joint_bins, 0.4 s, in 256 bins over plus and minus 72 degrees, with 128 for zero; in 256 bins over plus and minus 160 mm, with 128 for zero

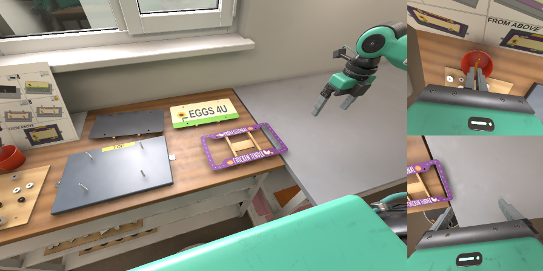R joints 18 100 -12 110 101 -92 18, 429 -550 175, 0 0 -100, 0 -100 0, 110. L joints 92 63 -94 77 83 -89 15, 637 559 81, 1 15 -99, 1 -99 -15, 6. Torso joints 516. Base. Head -16 48. Camera 130 -22 525, 64 -18 -75, -28 -96 0

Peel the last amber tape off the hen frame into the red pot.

128 128 128 128 128 128 128 255 123 128 128 127 127 133 129 0 128 128 128 128 128 128
